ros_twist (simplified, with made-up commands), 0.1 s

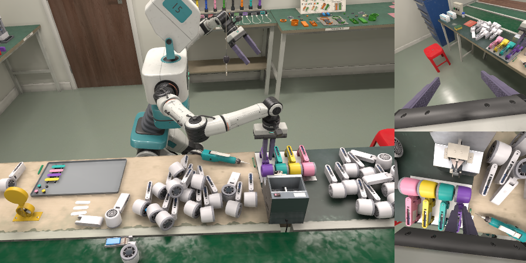R 485 -443 833, 0 0 -100, -100 1 0, 13. L 492 111 1045, 60 -38 -71, -54 -84 0, 128. Base. Camera 233 -1428 1752, -3 79 -61, 100 -1 -6

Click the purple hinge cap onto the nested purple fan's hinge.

right_twist: {linear: {x: -0.002, y: 0.003, z: -0.037}, angular: {x: 0.00, y: 0.00, z: 0.00}}
right_gripper: {position: 0.003}
left_twist: {linear: {x: 0.000, y: 0.000, z: 0.000}, angular: {x: 0.00, y: 0.00, z: 0.00}}
left_gripper: {position: 0.128}
cmd_vel: {linear: {x: 0.000, y: 0.000}, angular: {z: 0.00}}
